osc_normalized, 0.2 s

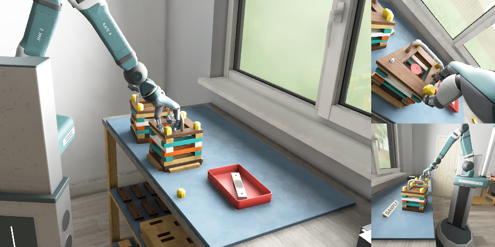R 211 -406 174, -8 -3 -100, 43 -90 0, 17, tips 13 24 124, 15 69 125, 6 43 72. Base. Camera -1035 -507 714, 92 3 -38, 4 -100 3

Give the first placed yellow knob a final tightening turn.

[0.000, 0.000, 0.000, -0.004, -0.003, -0.006, 0.67, 0.007, 0.018, 0.000, -0.003, -0.012, 0.000, 0.000, 0.000, 0.000, 0.000, 0.000, 0.000]
